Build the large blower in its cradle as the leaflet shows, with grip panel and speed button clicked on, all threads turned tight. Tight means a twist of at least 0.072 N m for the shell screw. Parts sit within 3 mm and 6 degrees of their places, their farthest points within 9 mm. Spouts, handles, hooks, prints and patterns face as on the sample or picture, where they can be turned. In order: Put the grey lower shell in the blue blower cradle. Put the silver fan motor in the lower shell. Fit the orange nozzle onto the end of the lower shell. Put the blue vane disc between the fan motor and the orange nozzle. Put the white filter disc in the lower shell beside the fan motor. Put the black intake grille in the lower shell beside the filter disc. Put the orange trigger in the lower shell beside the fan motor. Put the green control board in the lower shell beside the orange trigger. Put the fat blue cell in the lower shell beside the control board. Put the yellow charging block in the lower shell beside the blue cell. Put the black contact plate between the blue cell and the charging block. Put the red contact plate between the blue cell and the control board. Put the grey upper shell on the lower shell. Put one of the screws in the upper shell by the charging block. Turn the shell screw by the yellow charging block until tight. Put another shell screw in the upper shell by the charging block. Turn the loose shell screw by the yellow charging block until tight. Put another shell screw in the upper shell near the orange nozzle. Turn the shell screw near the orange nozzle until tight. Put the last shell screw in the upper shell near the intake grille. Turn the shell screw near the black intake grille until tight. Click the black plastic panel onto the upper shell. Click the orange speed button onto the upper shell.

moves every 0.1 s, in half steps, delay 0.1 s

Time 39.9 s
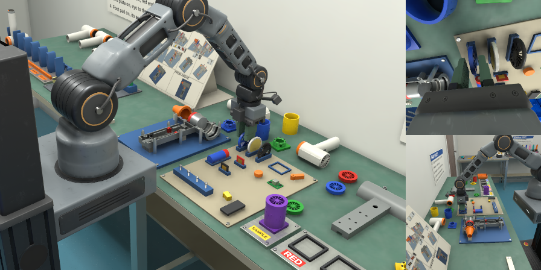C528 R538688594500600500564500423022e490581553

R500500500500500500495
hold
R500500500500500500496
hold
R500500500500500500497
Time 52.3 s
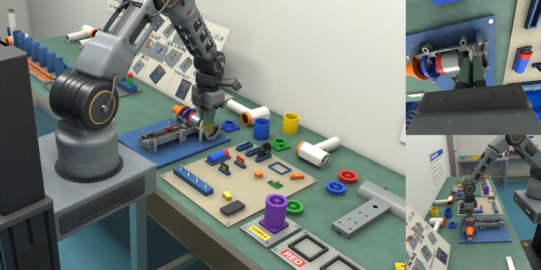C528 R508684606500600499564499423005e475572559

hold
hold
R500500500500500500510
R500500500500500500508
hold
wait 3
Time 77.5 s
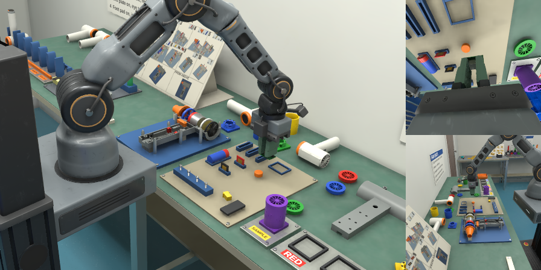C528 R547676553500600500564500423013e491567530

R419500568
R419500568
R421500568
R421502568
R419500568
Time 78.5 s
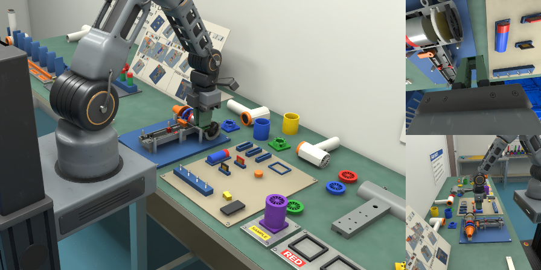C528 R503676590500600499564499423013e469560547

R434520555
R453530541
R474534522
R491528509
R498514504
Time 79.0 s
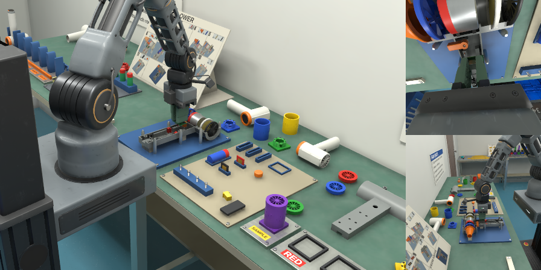C528 R487681602500600499564499423013e464564556

hold
hold
hold
R502504500
R502508500
R502510500
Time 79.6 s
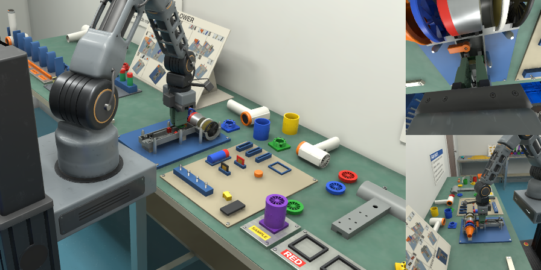C528 R487684603500600499564500423013e464565558

R500510498
R500510498
R500510500
hold
hold
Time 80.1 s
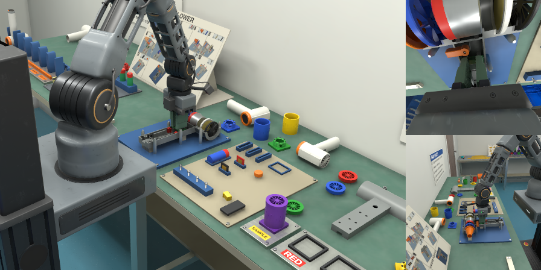C528 R487686603500600499564500423013e465567559

hold
hold
R498502500
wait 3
R500502498500500500510
R500502498500500500508
hold
R500502500
hold
hold
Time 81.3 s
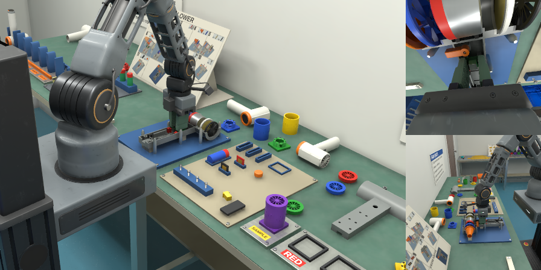C528 R487687602500600499564500423021e465567559

R500494500
R500484500
R500476500
R500476500
R500484500
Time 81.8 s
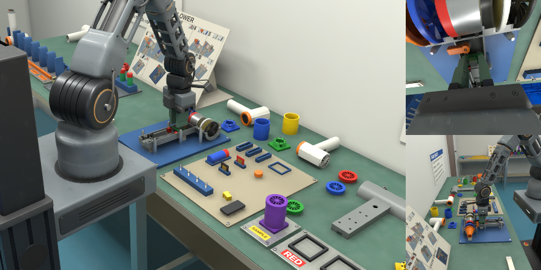C528 R487684603500600499564500423021e464565558

hold
hold
hold
R502490496500496500540
R507482492500490500540
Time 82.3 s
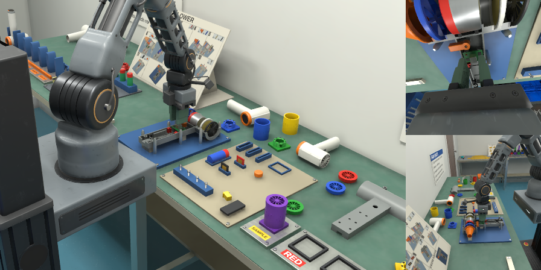C528 R487681603500600499564500424021e464564557

R517482483500474500540
R530486474500458500540
R541492463500442500540
R547496455500430500540
R550498454500426500537
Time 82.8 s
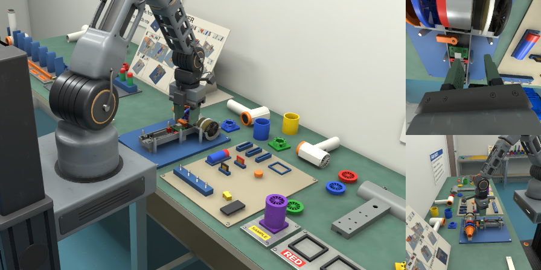C528 R494678596499600500588500452045e466561552

R550500452500424498500
R550502452498424498500
R550500452498422500500
R550500454498422500500
R550506454500426498500
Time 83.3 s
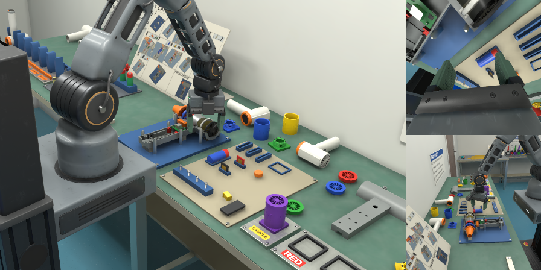C528 R508678583499600499597501522078e472561546

R543526459500436498500
R534546468498448500500
R521550484498468500500
R507540492500488500500
R500522496
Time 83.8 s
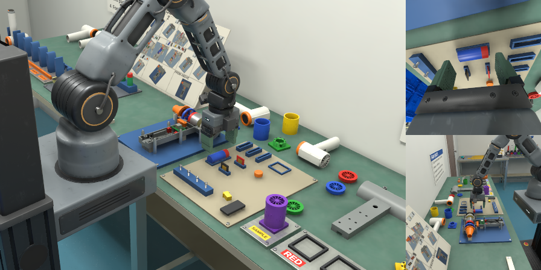C528 R517687575500600499577501564078e481565544

R500508500500500498500
hold
hold
R500510500
R500522500500500502500
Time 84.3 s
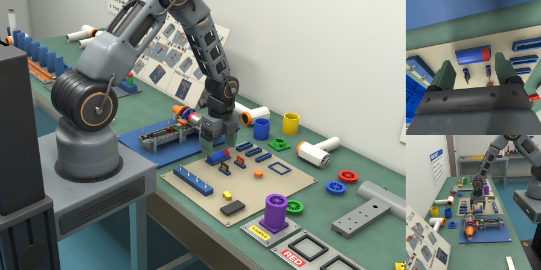C528 R517689575500600499577500564078e482567545

R500526500
R500524500
hold
R500504500
hold
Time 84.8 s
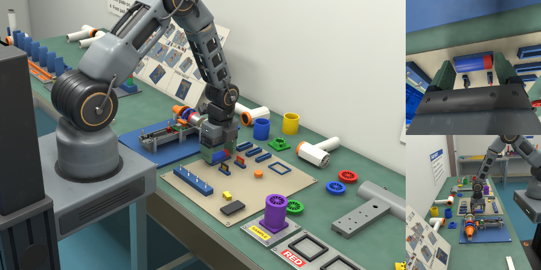C528 R517694575499600499577501564078e485571548

hold
R500500500500500500495
hold
R500500500500500500495
hold
R500500500500500500495
hold
R500500500500500500495
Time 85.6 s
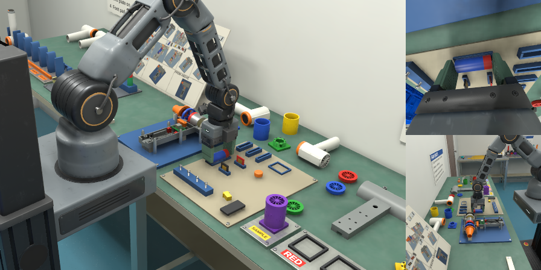C528 R517694575500600499577501564068e485571548

hold
R500500498500500500495
hold
R500500500500500500495
R500500500500500500504
R500488500
R500470500
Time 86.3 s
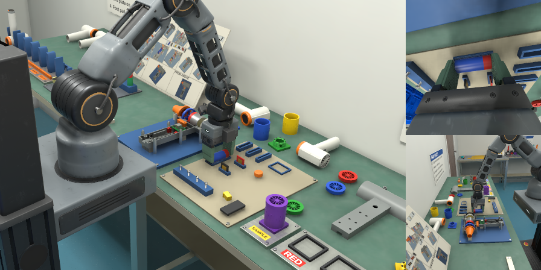C528 R517694574500600499577501564064e485571548

R496450502
R487434507
R467434516
R438450527
R417472538
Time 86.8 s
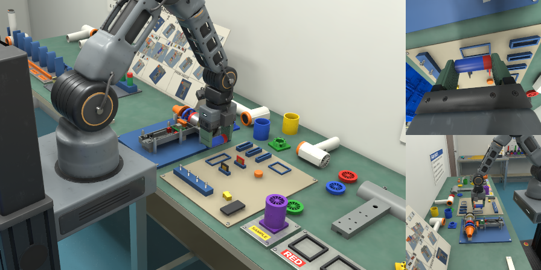C528 R514681576500600499577501564064e477562543

R409490543
R407498543
R407500543
R413504542502500500500
R421512538
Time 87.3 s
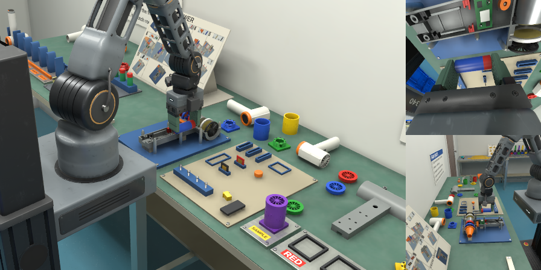C528 R489677587500600499577501564064e463557547

R440520528
R465526515
R483524507
hold
R500502502
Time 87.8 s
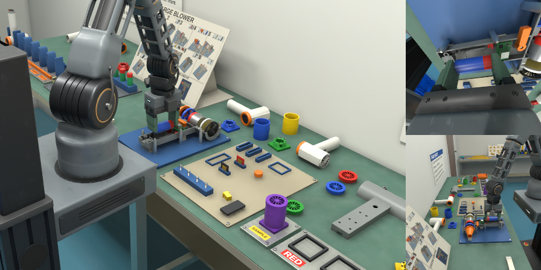C528 R476682593500600500577500564064e458559553

hold
hold
R500506500
R500512498500500502500
R502514500
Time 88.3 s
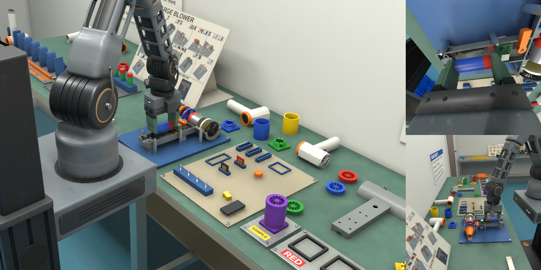C528 R476683593500600500577500564064e459560553

R502512500
R500512500
R500512500
R500508500
hold
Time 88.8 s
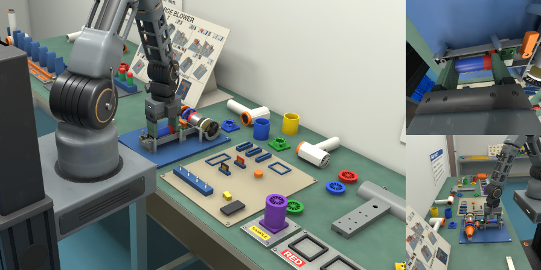C528 R476687593499600500577501564064e460562556

hold
R500502500500500500510
R500502500500500500506
hold
hold
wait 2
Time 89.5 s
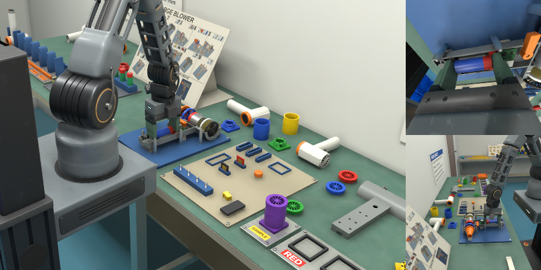C528 R476687593499600500577501564070e460563556

R500492500
R500480500
R500472498
R500472500
R500480500
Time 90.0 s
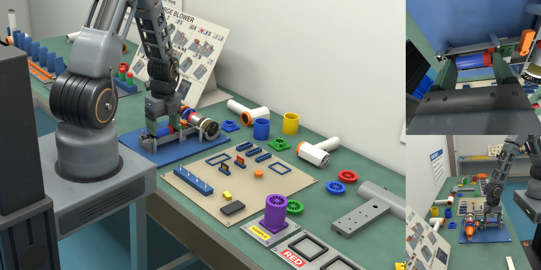C528 R476684593499600500577501564070e459560554

R500490500
hold
hold
R502500496500506500495
R507500490500514500500
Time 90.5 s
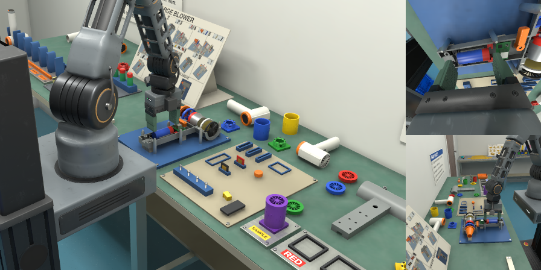C528 R476681593499600500577501564070e458559552

R513498481500526500495
R520498473500540500495
R527500464500554500500
R529500456500564500495
R532500452500570500500
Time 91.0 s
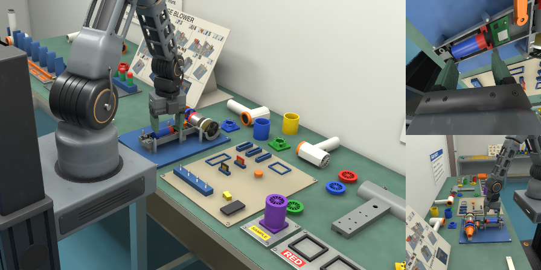C528 R480681587499600500593501538065e461558549

R534500450498572500495
R534500450498572500500
R534500452500572500495
R534500450500572500500
R536500451500572500500
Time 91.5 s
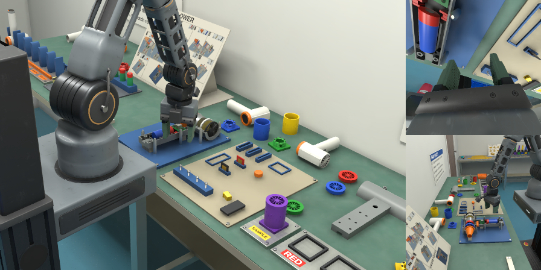C528 R489681574499600500596501471059e465556542

R536500451500572500495
R534500452500572500500
R534500452500572500495
R534500450498572500500
R534500450498572500495
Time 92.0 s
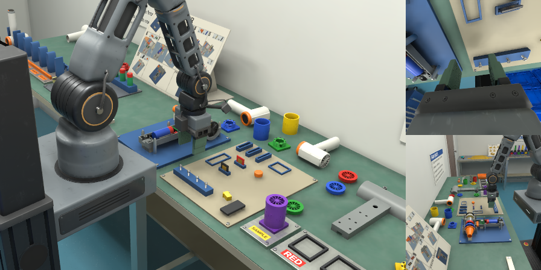C528 R499681561499600501555501417050e470555536

R534500452500570500500
R534500452500572500495
R534500450500572500500
R534500450500572500495
R534500450500572500500
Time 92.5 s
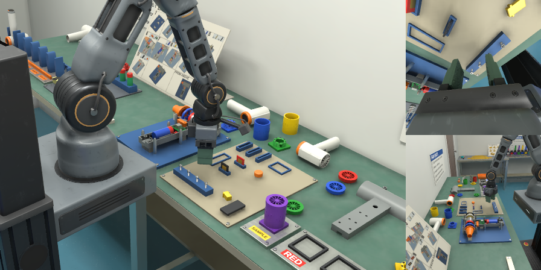C528 R508681548499600501490501401045e475555529

R534500452498570500495
R534500452498570500500
R534502450500572500496
R532506452500570500500
R529526460500560500500
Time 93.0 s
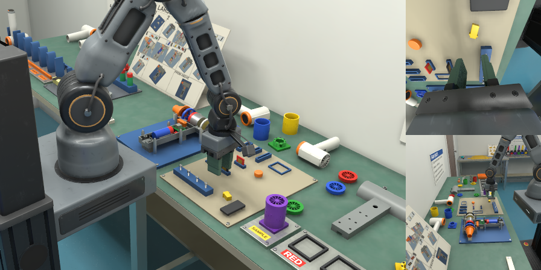C528 R518681534499600501429500429031e480556522

R522546470500546500500
R513548481500526500500
R503538492498510500500
R500520498
hold
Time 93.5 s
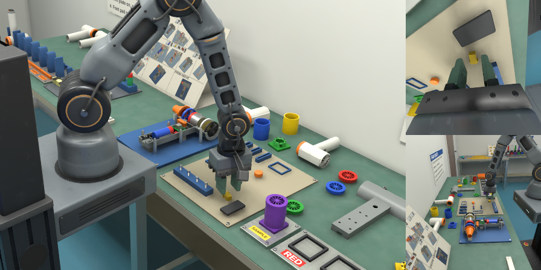C528 R522691527499600501409500459031e490563520

hold
hold
R500510502
R500518502
R500520502
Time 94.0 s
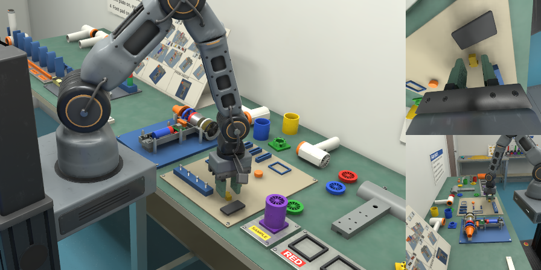C528 R522693527499600500409500459031e491564520

R500516502
R500510500
hold
hold
hold
R500500500500500500469
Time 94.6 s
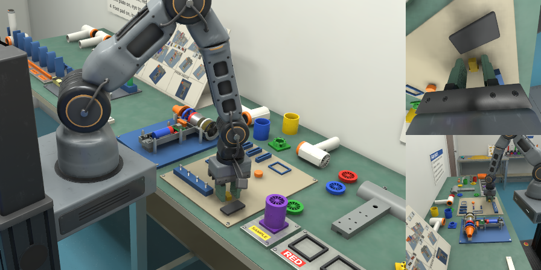C528 R522696527499600500409500459031e493566521

hold
hold
hold
hold
hold
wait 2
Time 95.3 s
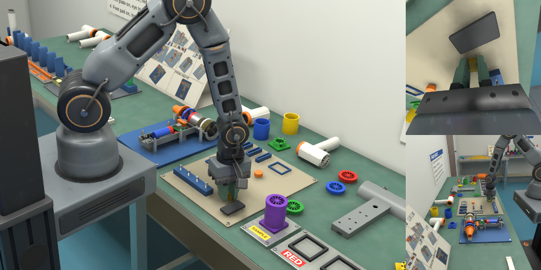C528 R522696527499600500409500459018e493566521

R500488500
R500470500
R496450504500496500500
R489432511500490500500
R472434528500476500500
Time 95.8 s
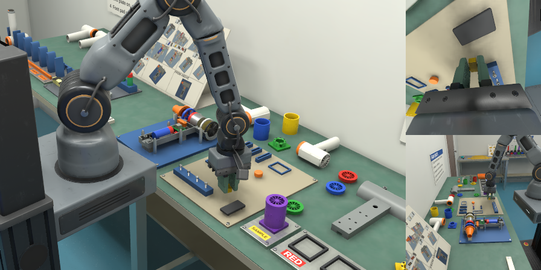C528 R522688528500600500410500457018e489562520

R450454550500454500500
R435476567500440500500
R428492573500434502500
R426500573500432502500
R426500575502432502500
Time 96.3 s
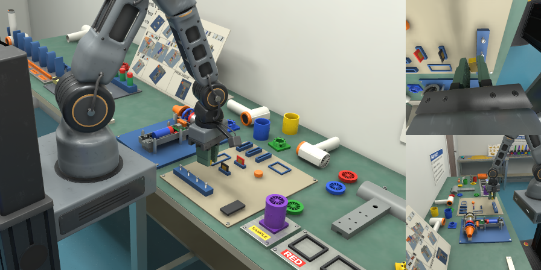C528 R507679543500600500441500420018e473553525

R426500575502432500500
R426502575502432500500
R426502575500430502500
R426500577500430502500
R424500577502432502500
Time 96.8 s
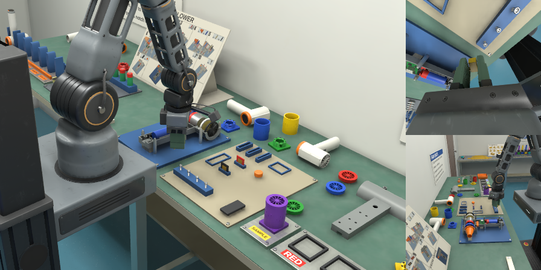C528 R487679563500600499501499400018e464552535

R424502575502432502500
R431506571500434500500
R437510565500440500500
R450520550502456502500
R472528530502474502500
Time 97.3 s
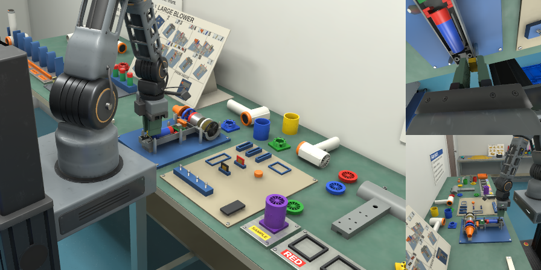C528 R468680581500600499557500418018e455554545

R489524515500486500500
R496512506
hold
hold
hold
R500502498506502494500
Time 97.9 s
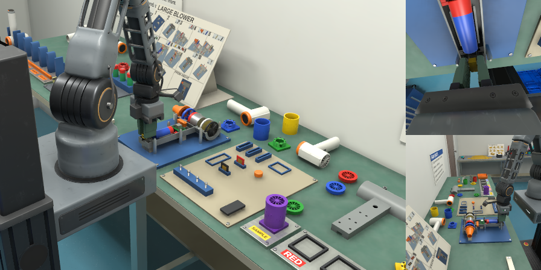C528 R465684584500600499564500423018e454557551

R500502498511502487500
R500504498511502487500
R498504502509500491500
R500504502
R500504500
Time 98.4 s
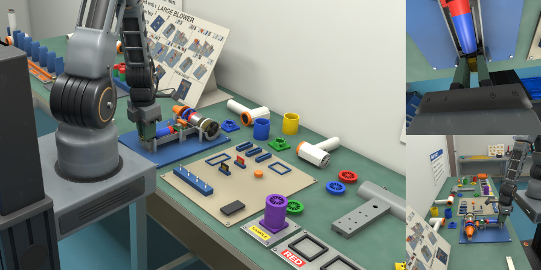C528 R465685584508599507563500423018e452556550

R500504498
R498504498
R500504498496500506500
R500504500491500511500
R502506500489500513500
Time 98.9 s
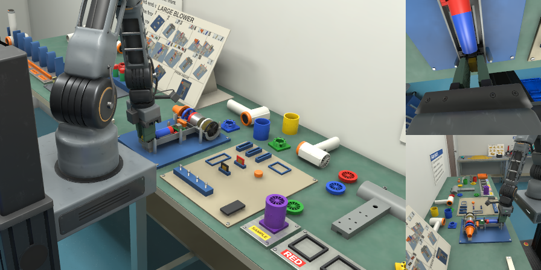C528 R465686583507600506564500423018e453557551

R500506502491500511500
R500504502
hold
R500502500500500500500
hold
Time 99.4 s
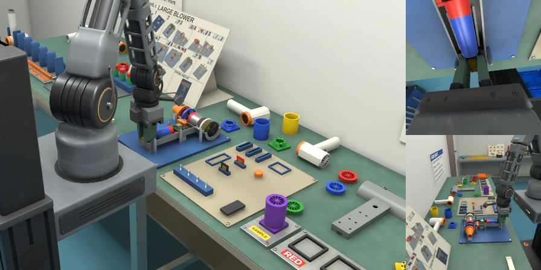C528 R465687584499600500563500423018e455559553

R500502500500500500510
R500502500500500500507
hold
hold
R502500498
R502490500
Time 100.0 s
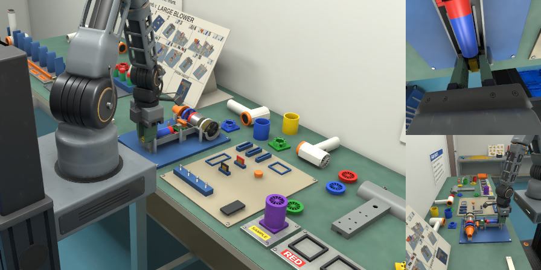C528 R465687584499600500563500423025e455559553

R500480500
R500478500
R500482500
R500490500
hold
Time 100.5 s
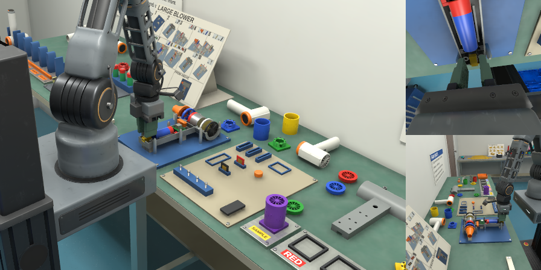C528 R465683584499600500563500423025e454556549

hold
R506494496500500500517
R517490493
R535492485
R552496478
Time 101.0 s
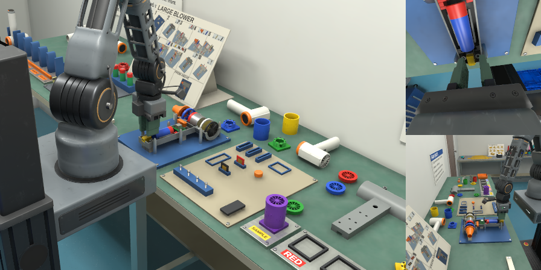C528 R468681583499600500564501423025e454555548

R570498469
R585498464
R593500461
R595500459
R595500459
